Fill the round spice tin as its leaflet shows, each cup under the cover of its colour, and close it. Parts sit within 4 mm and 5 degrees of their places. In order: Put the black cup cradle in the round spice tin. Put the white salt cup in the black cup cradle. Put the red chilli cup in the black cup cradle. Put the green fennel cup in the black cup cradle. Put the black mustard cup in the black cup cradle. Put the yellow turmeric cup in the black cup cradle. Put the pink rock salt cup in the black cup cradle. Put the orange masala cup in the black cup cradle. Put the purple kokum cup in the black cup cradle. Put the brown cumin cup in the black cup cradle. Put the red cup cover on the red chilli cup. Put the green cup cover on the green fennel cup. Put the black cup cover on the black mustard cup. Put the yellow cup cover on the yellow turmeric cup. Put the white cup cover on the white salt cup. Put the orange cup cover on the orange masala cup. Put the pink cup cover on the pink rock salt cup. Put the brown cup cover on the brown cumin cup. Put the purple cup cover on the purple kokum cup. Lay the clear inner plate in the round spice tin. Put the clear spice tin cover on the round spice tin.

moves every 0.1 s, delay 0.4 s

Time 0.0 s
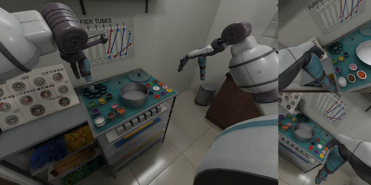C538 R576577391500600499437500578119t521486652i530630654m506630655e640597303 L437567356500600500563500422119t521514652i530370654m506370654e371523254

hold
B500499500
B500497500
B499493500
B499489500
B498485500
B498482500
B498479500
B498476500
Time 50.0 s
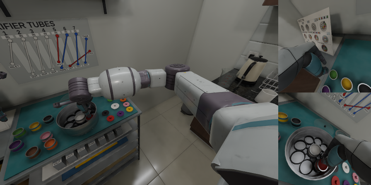C538 R422626356507599492453511587000t521548653i525566655m508556578e545568366 L330606333511599499599489497003t521459653i524425655m509445593e351542217

hold
Rt502508497i501491497 L500502500
Rt500503499i500497499 L500511499
Rt500499500i500501500 L500522498t500501500e500507498
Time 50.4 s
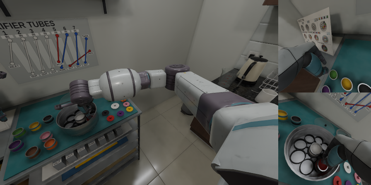C538 R423628356507599492453511587000t521548653i525566655m508556578e545568366 L330605333511599499599489497003t521459653i524425655m509445593e351542217

L500533498e500512499
Rt500499500i500501500 L500536499e501514501
Rt500499500 L501531499
Rt500497500i500503500 L500517500
Rt500494500i499509500m500499504 L500509500
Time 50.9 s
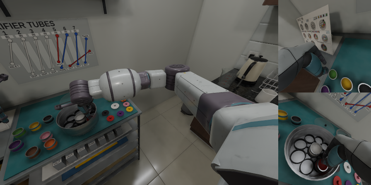C538 R422628356507599492453511587000t521547653i525567655m508556578e545568366 L330610333511599499599489497004t521459653i524425655m509445593e351543217

R500499500i499507500m500499507 L500503500
hold
Rt501500500 L500501500
Rt500501500m500498505
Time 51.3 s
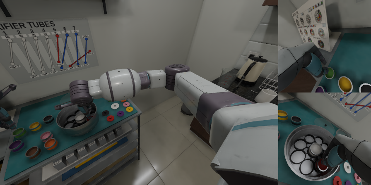C538 R422629356507599492453511587000t521545653i525568655m508556578e545569366 L330622333511599499599489497004t521460653i524425655m509445593e351549217

R500498500t500501500m500498505
R501486500m500499505
R503472501501500501500
R512463508503498502500m500501502
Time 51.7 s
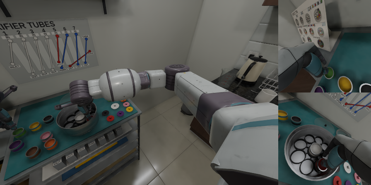C538 R422628356507599492453511587004t521540653i524575655m508555585e545569366 L330623333511599499599489497004t521460653i524425655m509445593e351549217

R524461515505497504500m500501502
R537467524507496504500m500501502e550480502
R544476528507496504500e559482499
R547484531506496505500e564488493
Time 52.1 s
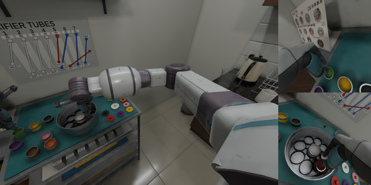C539 R423623357506600492453510587003t521541653i524575655m508553591e546567367 L330623333511599499599489497004t521460653i524425655m509445593e351549217

R548489531506496505500e566492488
R548491532506496505500e566491484
R549494532506496505500e565491480
R549496533506496505500e564490477
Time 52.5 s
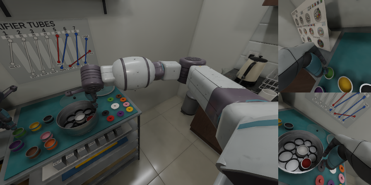C538 R436609365501600501448499585003t521541653i524575655m508554593e563559367 L330623333511599499599489497004t521460653i524425655m509445593e351549217

R548498532506496505500e561490474
R544499529505497505500e553490474
R537499525505497504500e544491476
R526501517503498503500e528493483
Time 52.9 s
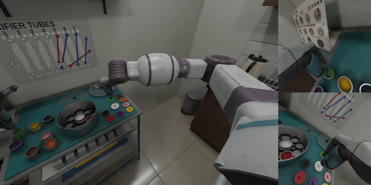C538 R455606378494599510443488581003t521541653i524575655m508554593e590556361 L330623333511599499599489497004t521460653i524425655m509445593e351549217

R516502510502499502500
R507502505
hold
hold
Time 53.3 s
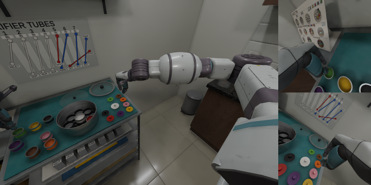C538 R473605391487598517440478577003t521541653i524575655m508554593e612551350 L330622333511599499599489497004t521460653i524425655m509445593e351549217

hold
L501509499
L501518499
L500521499
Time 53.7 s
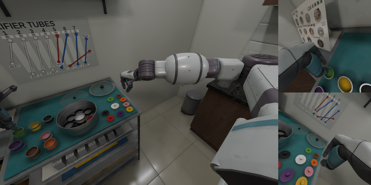C538 R477605393485597519440476576003t521541653i524575655m508554593e617550347 L330622333511599499599489497004t521460653i524425655m509445593e351549217

L499514501
L500507500e500500501
L501503500
hold
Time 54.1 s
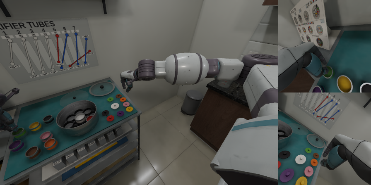C538 R477605393485597519440476576003t521541653i524575655m508554593e617550347 L330627332511599499599489497004t521460653i524425655m509445593e351551217

Lt500498500i500503500
Lt501494500i501506500
Li501506500
Lt501494500i501506500
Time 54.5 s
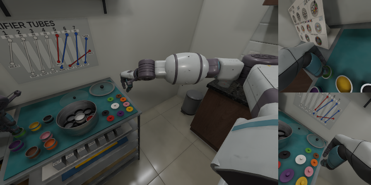C538 R477605393485597519440476576003t521541653i524575655m508554593e617550347 L330630332511599499599489497004t521460653i524425655m509445593e351552218

Lt500494500i501506500
Lt500494500
Lt500498499i500503499
Lt500495498i500506498m500500498
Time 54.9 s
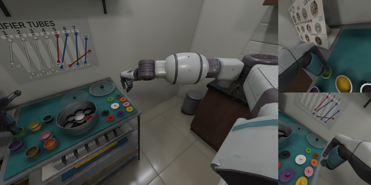C538 R477605393485597519440476576003t521541653i524575655m508554593e617550347 L330629333511599499599489497000t521456654i525430655m509445593e352552218

Lt501491496i502510496m500501496
Lt501489496i502512496
L500499500m500500496
L501487500m500500496
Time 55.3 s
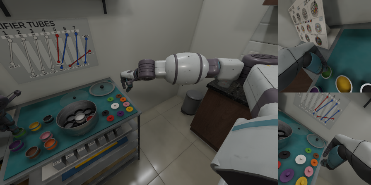C538 R477605393485597519440476576003t521541653i524575655m508554593e617550347 L330629333511599499599489497000t521453654i525433656m509445593e352552218

L504472502m500500496
L513459505t501489497m500500496e500481502
L525456509e502479509
L537460514m500500496e504481515
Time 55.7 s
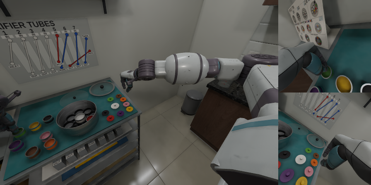C538 R477605393485597519440476576003t521541653i524575655m508554593e617550347 L330629332511599499599489497000t521452653i525434655m509446589e352552218

L544470517e506487520
L549480520m500500496e508491524
L552485521e510493528
L553491520m500499498e512497531
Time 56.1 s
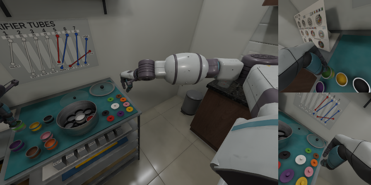C538 R477605394485597519440476576003t521541653i524575655m508554593e617550347 L337614335511599500599489497000t521452653i525434655m509446584e351546219

L553493520e513498530
L554496521500500500500e515499532
L554499521e517501534
L554501521e518502533
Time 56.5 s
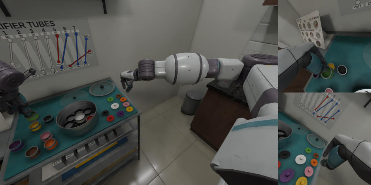C538 R477605393485597519440476576003t521541653i524575655m508554593e617550347 L354606342511599500599489497000t521452653i525434655m509446580e355541227

L554502521e520503534
L554504521e522504535
L553506520e524505535
L553509520e526504535
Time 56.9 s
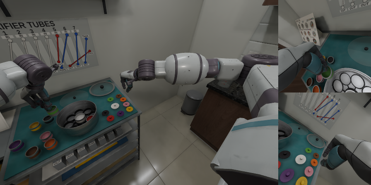C538 R477605393485597519440476576003t521541653i524575655m508554593e617550347 L379604351510599500599490497000t521452653i525434655m509445579e361541240

L551513519e528494535
L541520515e523496527
L527522511e517503519
L514520505
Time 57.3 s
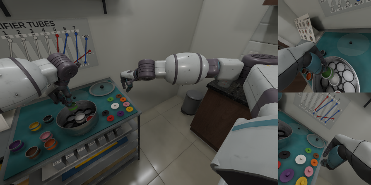C538 R477605393485597519440476576003t521541653i524575655m508554593e617550347 L401606359510599500599490497000t521452653i525434655m509445579e370543254

L504513502
L499506500
hold
L500500500
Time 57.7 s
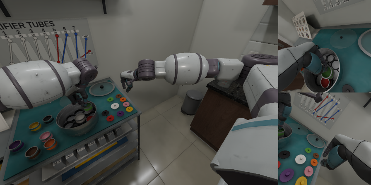C539 R477605393485597519440476576003t521541653i524575655m508554593e616550347 L416614364510599499599490497000t521452653i525434655m509445579e379542266

hold
hold
hold
L502507501502500500500
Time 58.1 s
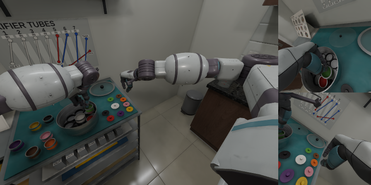C538 R477605393485597519440476576003t521541653i524575655m508554593e617550347 L417616365511599499599489497000t521452653i525434655m509445579e380545267

L503513501503499500500
L503518501
L501516501501500500500
L500516500
L499513500e501504501
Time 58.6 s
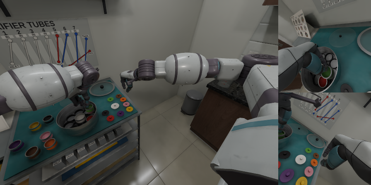C538 R477605393485597519440476576003t521541653i524575655m508554593e617550347 L417617365511599500599490497000t521452653i525434655m509445579e380545266

L499512500
L500511500
L500508499
hold
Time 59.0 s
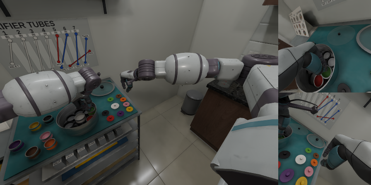C538 R477605393485597519440476576003t521541653i524575655m508554593e617550347 L418624365510599502599490497000t521452653i525434655m509445579e381550266

hold
hold
Lt501495498i501505498
Lt500501500i500501500
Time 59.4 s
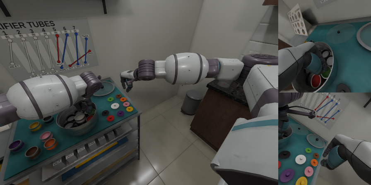C538 R477605393485597519440476576003t521541653i524575655m508554593e617550347 L418629365511599502599490497000t521452653i525434655m509445579e381551267

Li500499500
hold
Lt500501500i500499500
Li500499500
Lt500505499i499495499m500500501
Lt500506500i499493499m500501507
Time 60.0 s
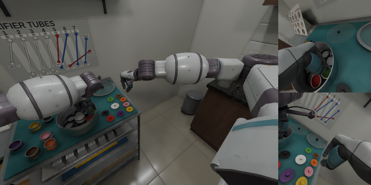C538 R477605393485597519440476576003t521541653i524575655m508554593e617550347 L418629365511599502599490497000t521454653i525433656m509445579e381551267

Lt500504500m500501508
Lt500501500m500500505
L500493500m500500503
L500480500m500500503
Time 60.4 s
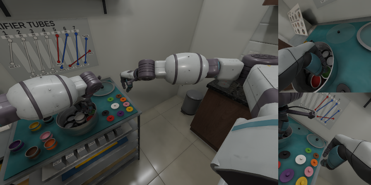C538 R477605393485597519440476576003t521541653i524575655m508554593e617550347 L418629365511599502599490497000t521455653i525431655m509445579e381551267

L493468499e495481496
L482462497m500500503e490476491
L468465494499500500500m500500503e485478484
L457474492e482485480
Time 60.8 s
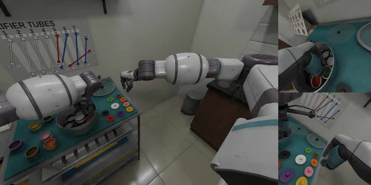C538 R477605393485597519440476576003t521541653i524575655m508554593e617550347 L418627365511599502599490497003t521459653i524425655m509446587e381551266

L450483491m500500503e480489476
L447491491e480493475
L447495491499500500500e482495475
L447498490e484498477
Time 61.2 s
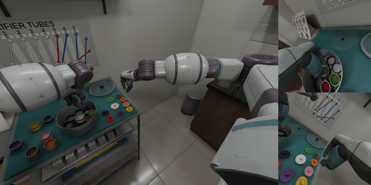C538 R477605393485597519440476576003t521541653i524575655m508554593e617550347 L408613364510599502599490497003t521459653i524425655m509446591e376543263

L447501490t500501500i500499500e485499477
L447504490e486501478
L448508491500500500500e488503480
L449514491e490506484
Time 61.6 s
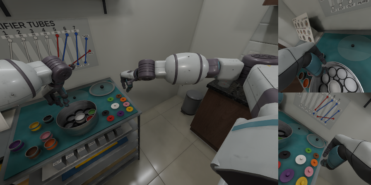C538 R477605393485597519440476576003t521541653i524575655m508554593e617550347 L387609360511599501599489497003t521459653i524425655m509446593e369540253

L458520492
L471525495500500501500
L486524498
L496518499
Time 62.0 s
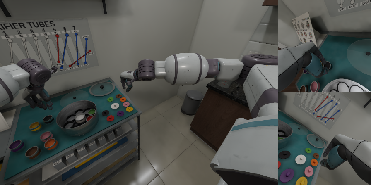C538 R477605393485597519440476576003t521541653i524575655m508554593e617550347 L366611357511599500599489497004t521460653i524424655m509446593e363540245

L499510500
L500504500
L500501500500500500500
hold
